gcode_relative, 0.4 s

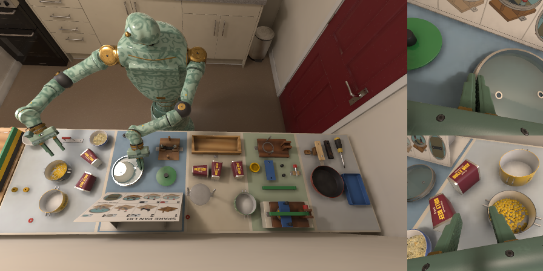R 593 -479 151, 61 42 -67, 57 -82 0, 44. L 643 -64 36, 69 11 -71, 15 -99 -1, 3. Base. Camera 942 233 1139, -42 5 -91, 0 100 5

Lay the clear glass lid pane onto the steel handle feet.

T2 G91 G1 X-34.4 Y65.2 Z49.6 A-0.1 B-0.5 C-6.1 S0.3
